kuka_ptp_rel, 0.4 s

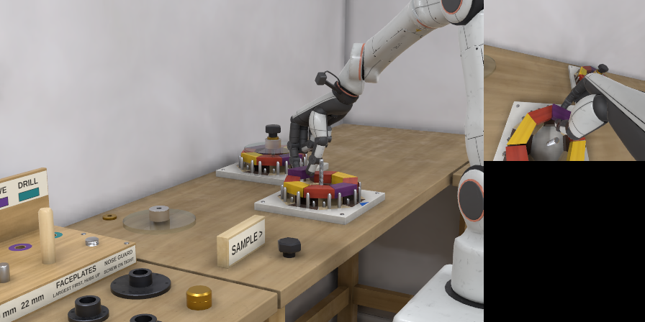R joints 38 10 107 22 42 -43, 583 -273 82, 4 24 -97, 92 -40 -6, 15, tips 21 41 176, 22 91 178, 9 64 89, -14 60 80, -31 59 72. Torso joints 398. Base. Camera -227 1308 503, 52 -83 -22, -85 -53 -1

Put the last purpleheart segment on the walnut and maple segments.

PTP_REL {A1 0.02, A2 0.76, A3 0.58, A4 1.40, A5 -1.30, A6 -0.94}
GRIP(0.0)
